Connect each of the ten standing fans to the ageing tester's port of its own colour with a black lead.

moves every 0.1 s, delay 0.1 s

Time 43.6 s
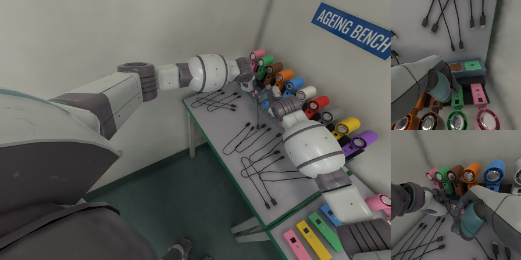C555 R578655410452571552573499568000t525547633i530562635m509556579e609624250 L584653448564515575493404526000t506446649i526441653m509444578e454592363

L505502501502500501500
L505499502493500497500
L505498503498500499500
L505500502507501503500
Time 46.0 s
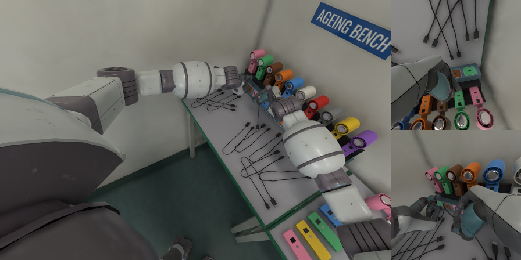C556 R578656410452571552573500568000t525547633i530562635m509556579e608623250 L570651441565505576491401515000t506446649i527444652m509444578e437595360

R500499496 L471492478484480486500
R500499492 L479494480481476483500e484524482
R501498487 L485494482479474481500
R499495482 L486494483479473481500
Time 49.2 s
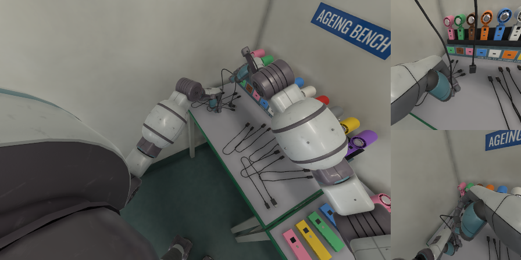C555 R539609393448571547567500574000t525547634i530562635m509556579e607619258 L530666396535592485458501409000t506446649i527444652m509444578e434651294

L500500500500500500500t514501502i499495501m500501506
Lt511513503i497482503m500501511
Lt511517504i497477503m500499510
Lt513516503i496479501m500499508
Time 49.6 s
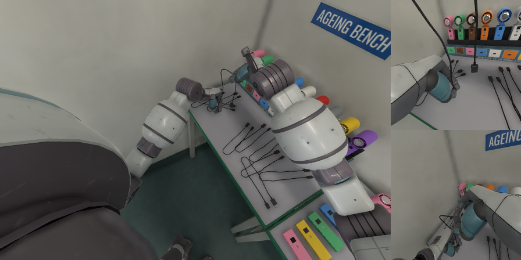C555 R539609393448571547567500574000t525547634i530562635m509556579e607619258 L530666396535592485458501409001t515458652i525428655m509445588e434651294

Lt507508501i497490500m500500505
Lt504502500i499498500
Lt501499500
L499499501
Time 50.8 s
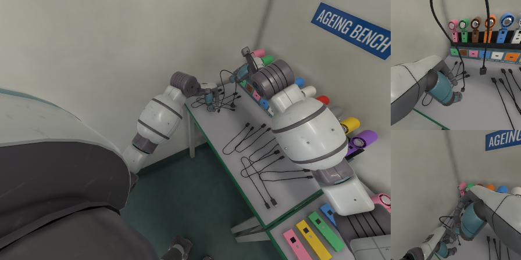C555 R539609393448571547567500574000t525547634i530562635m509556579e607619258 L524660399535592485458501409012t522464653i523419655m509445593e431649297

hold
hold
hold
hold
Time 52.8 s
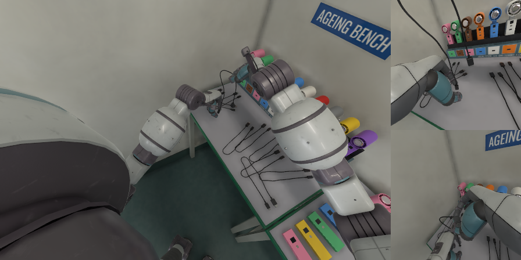C555 R539609393448571547567500574000t525547634i530562635m509556579e607619258 L528666394530595500456514411012t522464653i523420655m509445593e430652288

L501500501t499497500i500504500
L502500503500501499500t500495500i501505500
L502500504t500495500i501505500
L502500504499501499500t500495500i501505500
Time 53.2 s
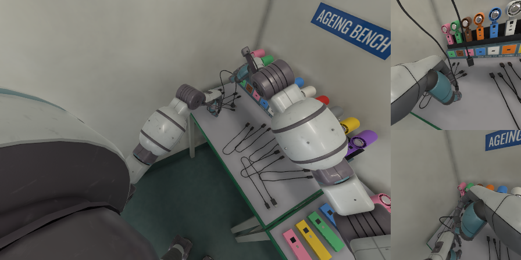C555 R539609393448571547567500574000t525547634i530562635m509556579e607619258 L528666395531595499455514412005t522460653i524424655m509445593e430652289

L502499503499501499500t499496500i500505500
L502499503t499496500i500505500
L501500502500501500500t500495500i500505500
Lt501495500i501506500
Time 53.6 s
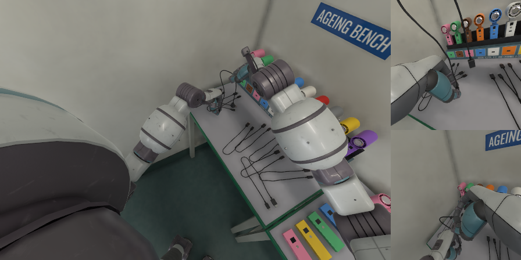C555 R539609393448571547567500574000t525547634i530562635m509556579e607619258 L529666396531595498454514412000t521455653i524430655m509445593e430651291

Lt501498499i501503499
Lt501492497i502509496m500500497
Lt501485495i502514494m500501496
Lt501484494i502515494m500501496
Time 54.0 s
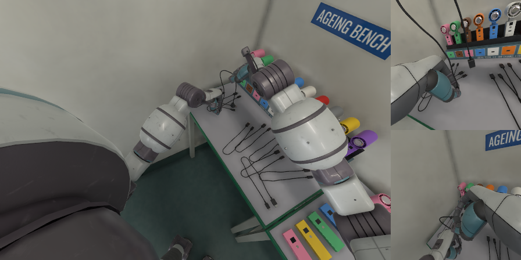C555 R539609393448571547567500574000t525547634i530562635m509556579e607619258 L529666396531595498454513412000t521454653i525432655m509445591e430651291

R501501499 L500499500500501500500m500500496
R506505495 L502496503503505503500m500500496
R512510491 L505493507507509507500i503515494m500500496
R519516487 L508490510512514512500m500500496
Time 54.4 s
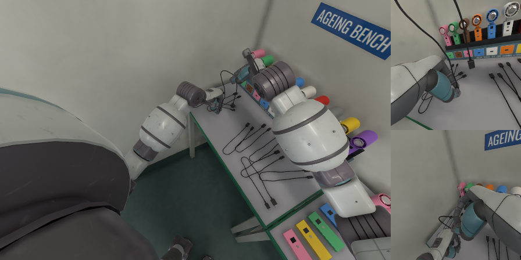C555 R541611391448571547567500574000t525547634i530562635m509556579e609620255 L530664397527596501448515416000t521453652i525432655m509446585e429650294

R523521485e514506473 L510488512515519515500e492485534
R525523485500501501500e515505471 L511485514518523517500t503485495m500500496e491480540
R525524486e514505471 L513484515520525519500e490476543
R526524487500501500500e512505472 L513485516521525520500
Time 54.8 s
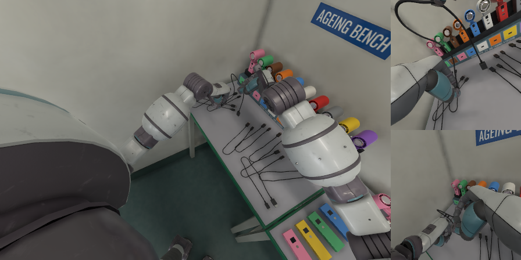C555 R551620385448570548568500573000t525547633i530562635m509556579e614623244 L534659403506598520422517440000t521453653i526432654m509446581e425642310

R527527488500501500500e510505472 L512487515520525520500m500499498
R527527491500501500500e509504475 L512488514520526519500
R527526494500501500500e507503478 L513487514520526519500
R526527498500502500500e506502483 L513490514520526519500
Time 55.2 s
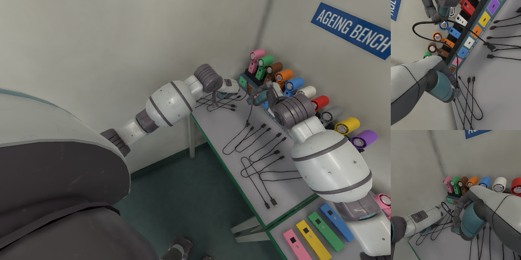C555 R560629381448571549569500573000t525547634i530562635m509556579e617624236 L537654410493589544404506472000t521453653i526432654m509445579e423634322

R525528502 L513491515520526520500
R525528506500502500500 L512493515520526520500
R524527511 L512493515520526519500
R521526516500502500500 L512495514520526519500
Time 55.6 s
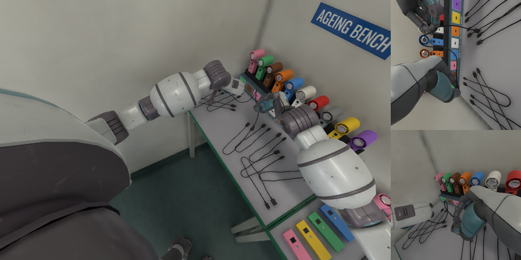C555 R572642383449571550570500571000t525547634i530562635m509556579e619625230 L543649418492567574403477510000t521453653i526432654m509445579e422621337

R519525520 L512497514520526520500
R516524524e494499514 L513499514520526520500
R515522527500502499500e493498518 L514500514520526519500
R512519529e490499522 L514503514520526520500
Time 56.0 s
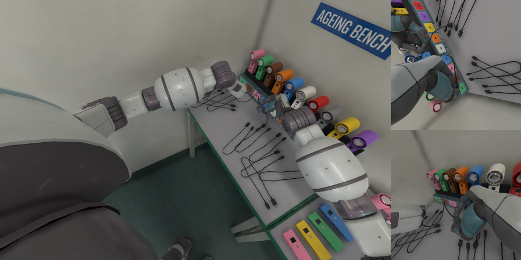C555 R579652393450571550572500570000t525547633i530562635m509556579e616625235 L549647425507542590422446531000t521453653i526432654m509445579e423612346

R509518529500502500500e488500523 L514505514520525520500
R506513527e489499522 L516505514520525520500
R504509522e491498519 L517506515520526520500
R502507516e492499514 L518507516520526520500
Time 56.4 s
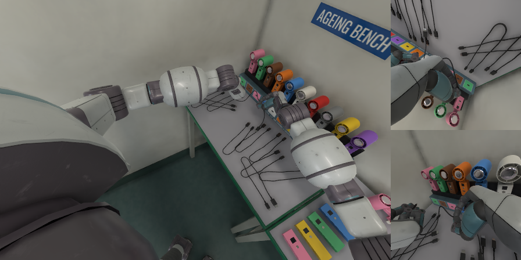C556 R582658404451571551572501569000t525547633i530562635m509556579e612624244 L557649430531521593454418534000t521453653i526432654m509445579e426604352

R502504510e494499509 L520507518519525519500
R501501506501501499500e497500504 L527507520517523517500
L533509522514519515500
L536509521508511509500
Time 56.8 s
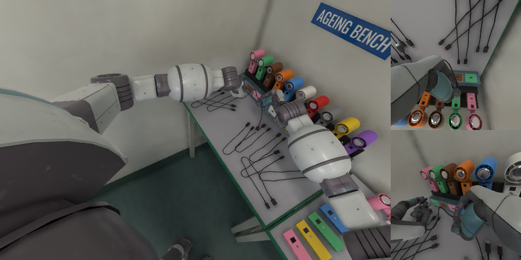C555 R582659407452571552573500568000t525547633i530562635m509556579e611624247 L569652438556510582486403521000t521453653i526432654m509445579e436598358

L534505519
L526502513
R499500499 L517502507
L508501503
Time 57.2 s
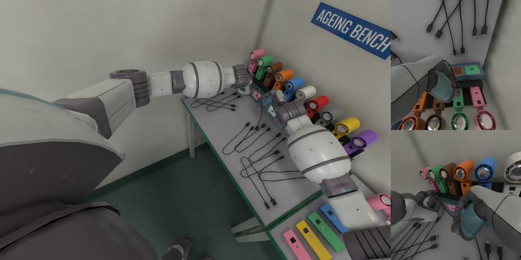C555 R582659407452571552573500568000t525547633i530562635m509556579e611624247 L579653444559509580489402519000t521453653i526432654m509445579e448597360

L503499501500500500500t504484495i502515495m500499500
hold
hold
Lt501485495i502516494
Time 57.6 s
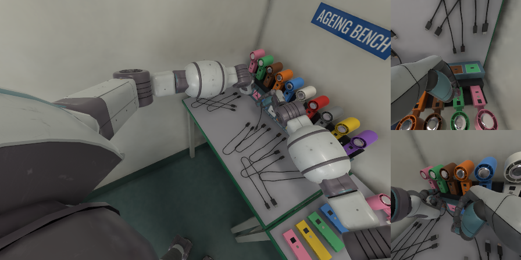C555 R582659407452571552573500568000t525547634i530562635m509556579e611624247 L580653445559509580489402519000t522453653i526432655m509444579e449597360

hold
hold
L501500501
L503500502499500499500
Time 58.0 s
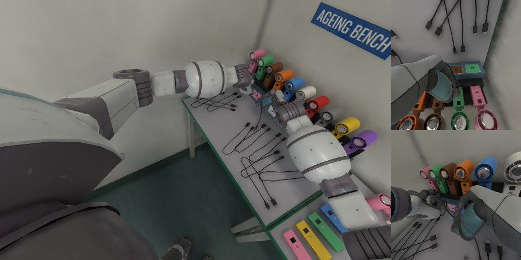C555 R582659407452571552573500568000t525547634i530562635m509556579e611624247 L580653445559509580489402519000t521453653i525432655m509444579e449597360

L504500502498501499500
L504500501
L503500501
L503501501499500500500
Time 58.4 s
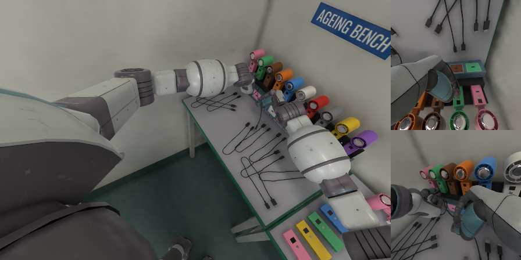C555 R582659407452571552573500568000t525547633i530562635m509556579e611624247 L582653445560510580489403521000t521453653i525432655m509444579e451596360

L503500502
L504499502
L504499502
L504500501501500500500
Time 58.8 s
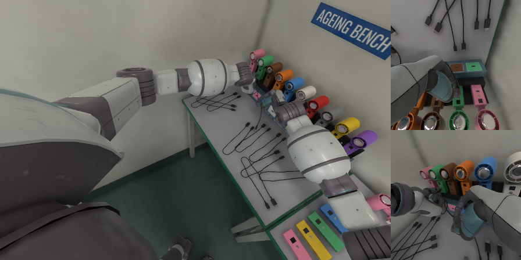C555 R582659407452571552573500568000t525547634i530562635m509556579e611624247 L583653446560511580488403522000t521453653i525432655m509444579e452596361

L504500501504500501500
L504500502505500502500
L504499502498500499500
L504498503491500496500
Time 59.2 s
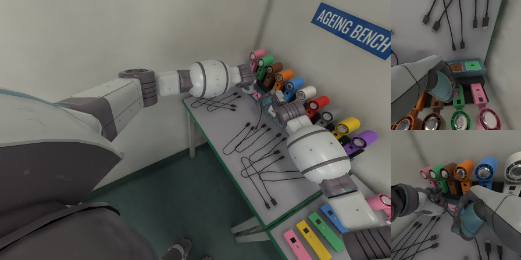C555 R582659407452571552573500568000t525547634i530562635m509556579e611624247 L584654446559509580489402519000t521453653i525432655m509444579e454596360

L504499503497500499500
L504501502507501503500
L505501501506501503500
L504499502499500499500
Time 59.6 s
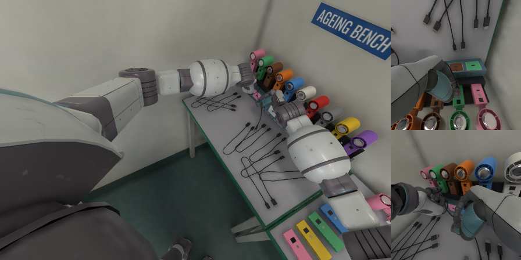C555 R582659407452571552573500568000t525547634i530562635m509556579e611624247 L584654446560509580490402518000t521453653i525432655m509444579e454596360

L504498503496500498500
hold
L504499502
hold
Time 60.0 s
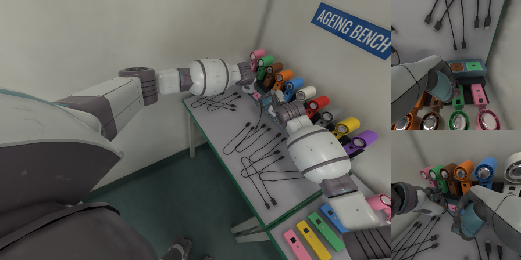C555 R582659407452571552573500568000t525547634i530562635m509556579e611624247 L584654446560511580489403522000t521453653i525432655m509444579e454595361

Lt502482494i503519493
L504500503504500501500t502479492i503521491
L505500503505500502500
L505499503498500499500i503522491
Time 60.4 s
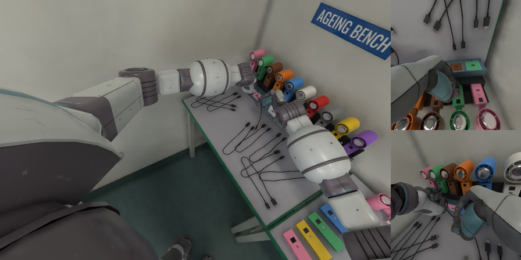C555 R582659407452571552573500568000t525547634i530562635m509556579e611624247 L584654447559509580490402518000t521453653i525432655m509444579e454596360

L505497504491500495500
L505499505498500498500
L505502503507501504500
L505502502502501502500
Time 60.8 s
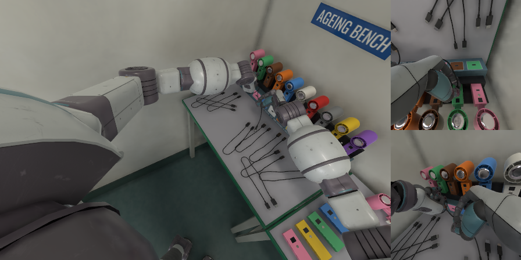C555 R582659407452571552573500568000t525547634i530562635m509556579e611624247 L585653447559510580489403520000t521452652i532433655m509444579e455596361

L505499503493500496500
L505499504498500498500
L505502504507501504500
L506501503503501502500
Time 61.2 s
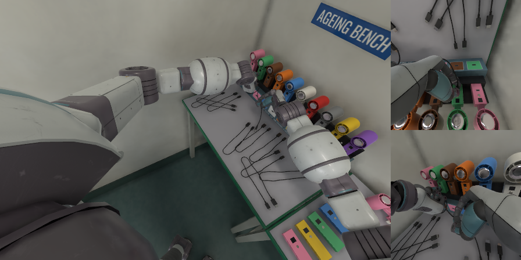C555 R582659407452571552573500568000t525547634i530562635m509556579e611624247 L585653447559510580489403520000t520451652i532433655m509444579e455595361

L507499503494500497500
L507500504498500499500
L507501504507501503500
L507501503502501501500
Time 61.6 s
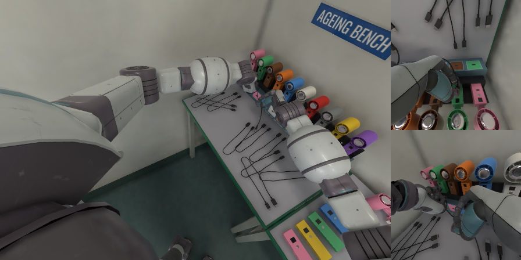C555 R582659407452571552573499568000t525547634i530562635m509556579e611624247 L585653447559510580489403520000t520451652i532433655m509444579e456595361

L507499503493500496500
L506499504494500497500
L506501503502501501500
hold
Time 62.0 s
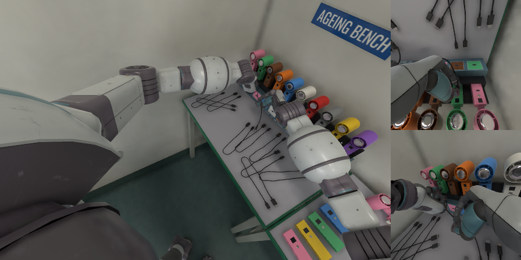C555 R582659407452571552573499568000t525547634i530562635m509556579e611624247 L585653448559512580487404524000t520451652i532433655m509444579e455594361

hold
hold
hold
L502501501501500501500t504482494i497520491
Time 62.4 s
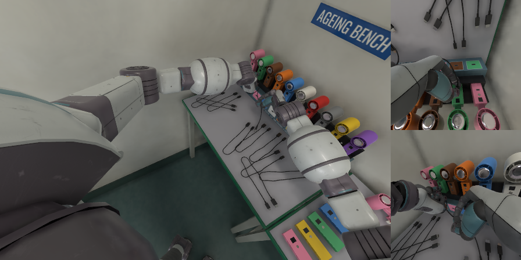C555 R582659407452571552573499568000t525547634i530562635m509556579e611624247 L585653447559511580488403522000t520451652i532433655m509444579e455595361

L498501499502500501500t504483495i497518492
L495501497
L492501495501500501500t505484495i498517493
L489501495501499501500i498516493
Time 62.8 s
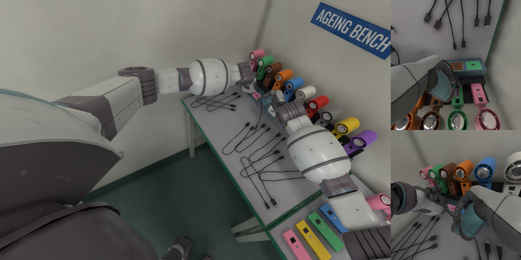C556 R582659407452571552573500568000t525547634i530562635m509556579e611624246 L583653446559510580489403521000t518452652i528433655m509444579e452595361

L489501494t506485495
L488499494
L486498493
L479498489
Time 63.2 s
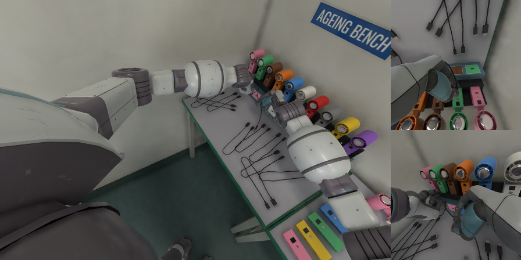C555 R582659407452571552573500568000t525547634i530562635m509556579e611624247 L578653443558510581489403520000t516452652i525433655m509444579e446596360

L472496484500499499500
L465493480495493495500
L464490477489486489500t507485495i503516494
R499498496 L469490478484480484500
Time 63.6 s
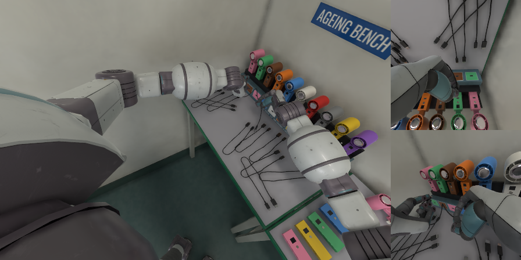C555 R582659407452571552573500568000t525547633i530562635m509556579e611624247 L565651436551512585480405525000t516452652i525433655m509444579e432597358

R499497492 L476492480481476481500
R499495487 L482493483480474480500
R497492482500499500500 L484493485480474480500
R494488476 L485494486480474480500
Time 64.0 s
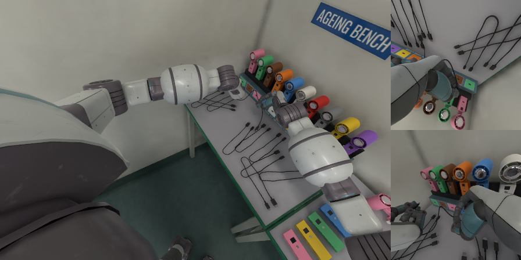C555 R581657402452571552573500568000t525547633i530562635m509556579e612625242 L555648429525526593446424536000t516452652i526433655m509444579e425604352

R492485471 L484495486479474480500
R489482470500498501500e512499477 L485496485479474480500e495522482
R488479472e513497480 L486498486480474480500
R484477475500498500500e510497484 L488501486480474480500
